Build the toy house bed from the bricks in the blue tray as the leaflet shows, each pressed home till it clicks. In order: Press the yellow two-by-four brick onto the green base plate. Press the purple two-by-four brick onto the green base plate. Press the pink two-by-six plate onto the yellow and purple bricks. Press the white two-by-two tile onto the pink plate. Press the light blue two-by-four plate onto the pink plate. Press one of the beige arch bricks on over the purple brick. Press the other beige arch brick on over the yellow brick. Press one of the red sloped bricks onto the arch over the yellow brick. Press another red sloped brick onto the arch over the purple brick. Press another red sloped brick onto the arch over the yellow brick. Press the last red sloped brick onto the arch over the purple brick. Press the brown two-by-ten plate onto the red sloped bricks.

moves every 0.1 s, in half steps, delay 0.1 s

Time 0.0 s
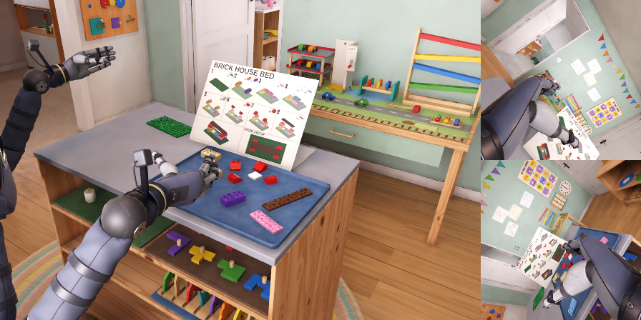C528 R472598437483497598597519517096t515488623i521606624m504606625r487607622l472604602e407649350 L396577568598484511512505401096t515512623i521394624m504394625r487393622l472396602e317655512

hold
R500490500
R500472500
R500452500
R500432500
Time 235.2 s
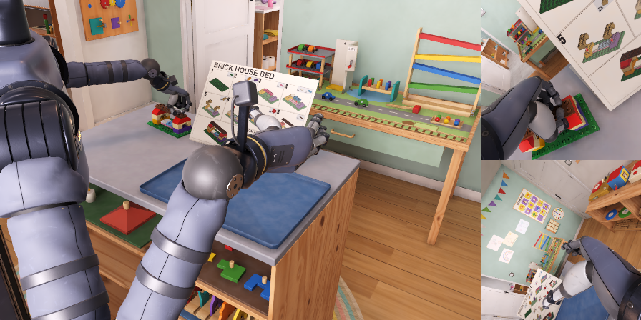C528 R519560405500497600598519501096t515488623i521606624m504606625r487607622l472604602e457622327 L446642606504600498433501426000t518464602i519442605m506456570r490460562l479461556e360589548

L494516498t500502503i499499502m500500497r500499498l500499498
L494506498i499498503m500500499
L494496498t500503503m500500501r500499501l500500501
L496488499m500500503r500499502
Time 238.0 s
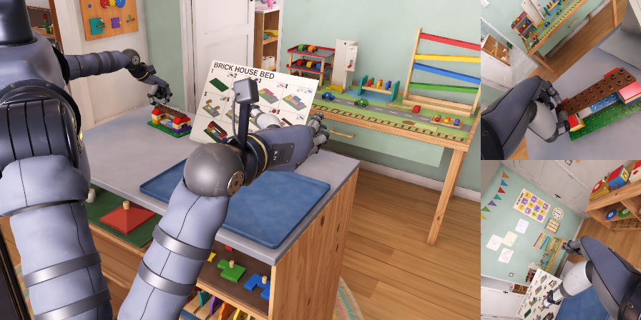C528 R519560406500497600598519501096t515488623i521606624m504606625r487607622l472604602e458622326 L424640626503600496433499426007t518469609i517437611m506457574r490460566l478461559e356584548

Li501502498
L500500500t500501499i500499498
L500486497502500501500t500509501i499491499
L500464494503502503500t498517502i497482501
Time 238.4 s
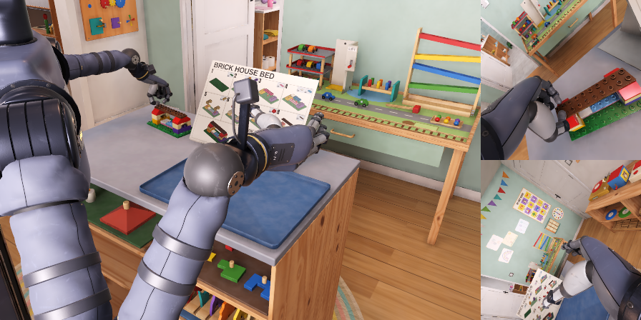C528 R519560406500497600598519501096t515488623i521606624m504606625r487607622l472604602e458622327 L424639625502600496433499426006t517468606i518438608m506457574r490460566l478461559e356584548

L498442477513512513500t497516509i497477514e477490494
L496428458526524525500t498519515i498478517e464502483
L493422440537530534500t498527514i500479513e457510474
L490422431546534536500t501524507i501485503
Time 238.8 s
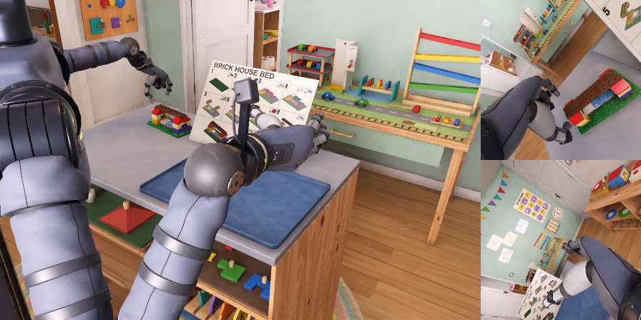C528 R519560406500497600598519501096t515488623i521606624m504606625r487607622l472604602e458623326 L423626620490599511424500434043t515491620i514409624m506457574r490460566l478461559e351582546

L488428430550534534500t501515501i501489499
L486438433550534531500t501506499
L488452446540526523500t500503499
L491470464527518515500
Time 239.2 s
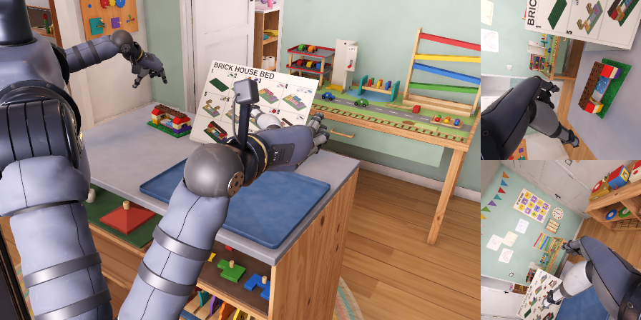C528 R519560406500497600598519501096t515488623i521606624m504606625r487607622l472604602e458622326 L419610606476583550411501455069t515511623i515397625m506457574r490460566l478461559e342588538

L495486481514510509500
L500496494505504504500
hold
L500500500
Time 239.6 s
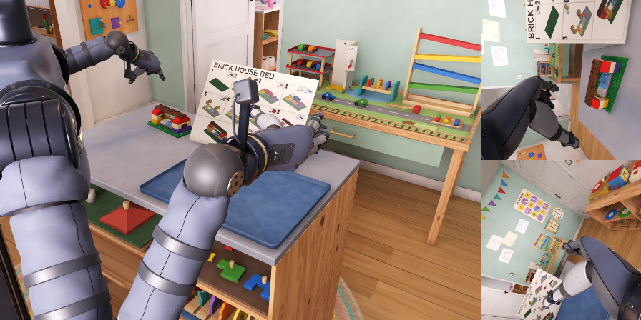C528 R519560406500497600598519501096t515488623i521606624m504606625r487607622l472604602e458622326 L418607603475577559408500461071t515512623i515396624m506457574r490460566l478461559e338590535

hold
hold
hold
hold
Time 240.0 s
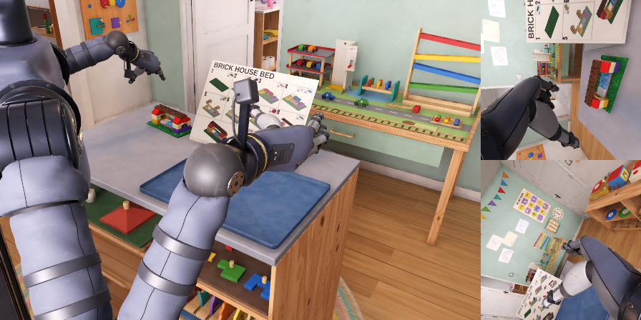C528 R519560406500497600598519501096t515488623i521606624m504606625r487607622l472604602e458622327 L418607603475577559408500461071t515512623i515396624m506457574r490460566l478461559e338590535

hold
hold
hold
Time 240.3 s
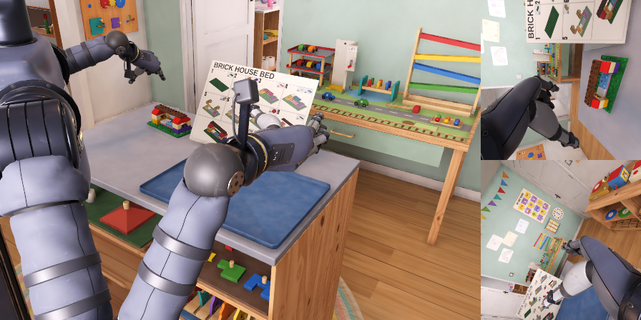C528 R519560406500497600598519501096t515488623i521606624m504606625r487607622l472604602e458622327 L418607603475577559408500461071t515512623i515396624m506457574r490460566l478461559e338590535

hold
hold
hold
hold
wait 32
done
